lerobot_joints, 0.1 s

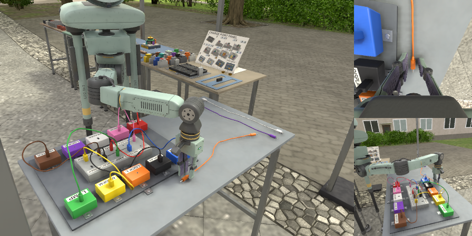R joints 20 98 -92 68 -82 91 110, 838 154 30, 0 0 -100, 88 47 0, 25. Torso joints 619. Base. Camera 1501 -171 628, -82 34 -46, 37 93 3
{"j1.pos": 20.3, "j2.pos": 98.0, "j3.pos": -92.4, "j4.pos": 68.5, "j5.pos": -81.5, "j6.pos": 90.9, "j7.pos": 110.2, "grip.pos": 20, "t1.pos": 619.2, "forward.pos": 0.0, "left.pos": 0.0, "turn_left.pos": 0.0}

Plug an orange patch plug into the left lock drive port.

{"j1.pos": 20.4, "j2.pos": 97.3, "j3.pos": -92.9, "j4.pos": 68.9, "j5.pos": -82.0, "j6.pos": 90.0, "j7.pos": 110.4, "grip.pos": 20, "t1.pos": 619.3, "forward.pos": 0.0, "left.pos": 0.0, "turn_left.pos": 0.0}
